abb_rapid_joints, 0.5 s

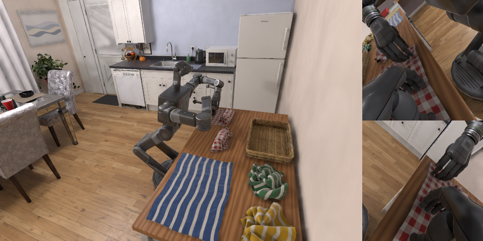R joints 103 20 -86 127 83 -57 21, 292 82 893, 0 -1 -100, 1 100 -1, 52, tips 15 13 125, 21 80 125, 4 80 125, -13 81 122, -28 83 109. L joints 76 95 -61 130 127 -72 -59, 291 284 893, 1 -1 -100, 2 100 -1, 52, tips 15 -13 125, 21 -80 126, 4 -80 125, -13 -81 122, -27 -83 110. Torso joints 185. Base. Camera 674 -1342 1674, -36 80 -48, 92 38 -6
T_ROB_R: MoveAbsJ [102.8,20.5,-86.5,126.5,83.2,-57.0,20.5], vmax, fine, tool0;
T_ROB_R: g_MoveTo 52.2;
T_ROB_R: Set_thumb [14.7,13.1,124.7];
T_ROB_R: Set_index [21.1,80.4,125.3];
T_ROB_R: Set_middle [4.1,80.1,125.2];
T_ROB_R: Set_ring [-12.6,81.1,121.9];
T_ROB_R: Set_little [-27.7,82.9,109.1];
T_ROB_L: MoveAbsJ [76.0,94.8,-61.0,130.5,126.6,-71.9,-59.0], vmax, fine, tool0;
T_ROB_L: g_MoveTo 52.2;
T_ROB_L: Set_thumb [15.0,-13.0,124.7];
T_ROB_L: Set_index [20.9,-80.2,125.7];
T_ROB_L: Set_middle [3.7,-80.3,125.1];
T_ROB_L: Set_ring [-12.7,-80.8,121.5];
T_ROB_L: Set_little [-27.5,-82.5,109.6];
Set_torso [184.7];
Set_base [0.0,0.0,0.0];

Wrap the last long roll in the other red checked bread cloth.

T_ROB_R: MoveAbsJ [101.6,20.4,-87.7,126.9,80.9,-56.4,21.1], vmax, fine, tool0;
T_ROB_R: g_MoveTo 52.1;
T_ROB_R: Set_thumb [14.8,12.9,124.7];
T_ROB_R: Set_index [21.1,80.5,125.3];
T_ROB_R: Set_middle [4.4,80.2,125.3];
T_ROB_R: Set_ring [-12.5,81.3,121.9];
T_ROB_R: Set_little [-27.7,83.1,109.0];
T_ROB_L: MoveAbsJ [74.6,95.1,-62.3,130.5,125.6,-70.1,-60.4], vmax, fine, tool0;
T_ROB_L: g_MoveTo 52.1;
T_ROB_L: Set_thumb [15.0,-13.2,124.7];
T_ROB_L: Set_index [20.9,-80.4,125.7];
T_ROB_L: Set_middle [3.7,-80.1,125.7];
T_ROB_L: Set_ring [-12.8,-80.8,121.4];
T_ROB_L: Set_little [-27.4,-82.6,109.5];
